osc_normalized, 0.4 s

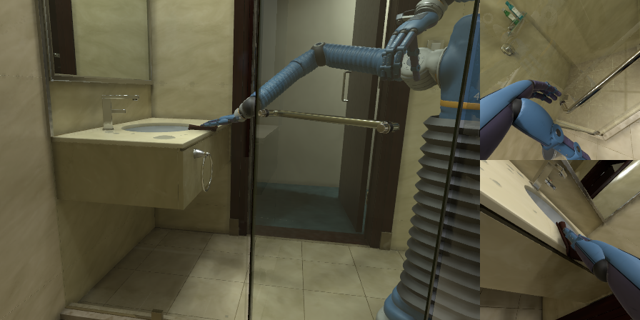R 501 -931 729, 12 -29 -95, 34 -89 31, 32, tips 62 120 84, 27 162 109, 5 173 117, -19 163 112. L 534 -44 1017, 0 0 -100, -100 0 0, 116, tips 15 27 139, 23 -111 142, 6 -111 142, -10 -112 137. Camera 1354 408 976, -57 -79 -21, -81 58 2

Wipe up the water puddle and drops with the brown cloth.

[0.312, 0.281, -0.001, -0.006, 0.000, 0.281, 0.49, 0.000, 0.000, 0.000, 0.000, 0.000, 0.000, -0.007, -0.002, 0.004, 0.000, 0.000, 0.000, 0.000, 0.000, 0.000, 0.000, 0.000, 0.000, -1.00, 0.000, 0.000, 0.000, 0.000, 0.000, 0.000, 0.000, 0.000, 0.000, 0.000, 0.000, 0.000]
